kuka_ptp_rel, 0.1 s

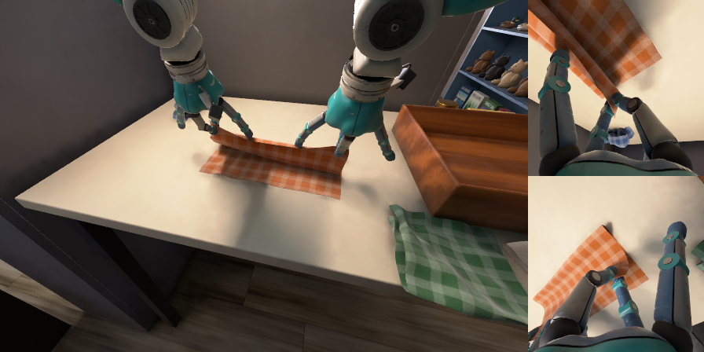R joints 92 22 -104 85 75 -58 -88, 505 -35 72, 32 0 -95, -95 3 -32, 0, tips 0 -6 125, 83 0 119, 0 2 126, -75 0 122. L joints 100 44 -127 99 -104 36 -97, 521 222 72, 33 0 -95, -94 1 -33, 0, tips 0 1 124, 78 0 121, 0 -6 127, -76 0 122. Torso joints 527. Base. Head 14 40. Camera 159 21 280, 74 19 -65, 25 -97 0

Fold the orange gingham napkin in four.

R: PTP_REL {A1 -0.24, A2 0.11, A3 0.01, A4 0.59, A5 -0.16, A6 0.12, A7 0.74}
L: PTP_REL {A1 -1.04, A2 0.37, A3 1.25, A4 0.41, A5 -0.82, A6 1.35, A7 -0.17}
